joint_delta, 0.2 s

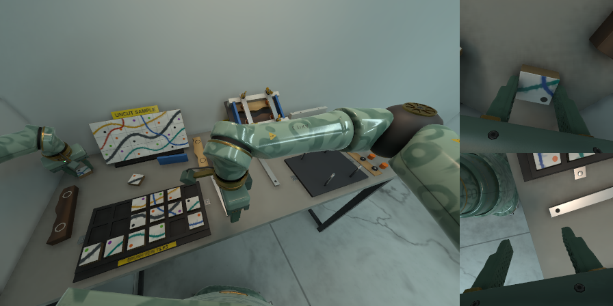R joints 95 10 -92 115 -125 106 140, 320 20 153, -1 0 -100, 93 37 -1, 64. L joints 86 65 -110 50 -99 63 -161, 484 655 23, 15 17 -97, -76 65 0, 45. Torso joints 359. Base. Head 5 46. Camera 139 7 536, 69 6 -72, 8 -100 0

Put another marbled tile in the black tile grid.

R500500500501500500501500 L525514495525479519510490 B500500500 E500500
